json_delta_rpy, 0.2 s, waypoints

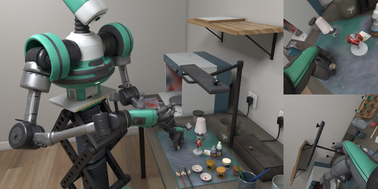R 452 -74 366, -19 97 15, 94 23 -26, 96, tips 15 -12 123, 21 106 124, 4 106 125, -13 107 122, -28 104 102. L 403 178 18, 1 -2 -100, 8 -100 2, 16, tips 15 -30 124, 24 -60 126, 6 -61 125, -10 -40 65, -21 -39 58. Camera 890 -748 708, -56 74 -37, 81 59 -4

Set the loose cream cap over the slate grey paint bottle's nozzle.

{"right": {"position": {"x": -0.2, "y": 0.1, "z": 0.1}}, "left": {"position": {"x": 0.0, "y": 0.0, "z": -0.5}, "rotation": {"roll": -0.1, "pitch": 0.0, "yaw": 0.0}, "grip": 0.01, "thumb": {"thumb_x": 4.1, "thumb_y": -30.1, "thumb_z": -12.0}, "index": {"index_x": -2.4, "index_y": 14.5, "index_z": -6.0}, "middle": {"middle_x": -1.1, "middle_y": 12.5, "middle_z": -6.0}, "ring": {"ring_x": 0.0, "ring_y": 0.0, "ring_z": -2.9}, "little": {"little_x": 1.1, "little_y": -0.9, "little_z": -3.0}}}
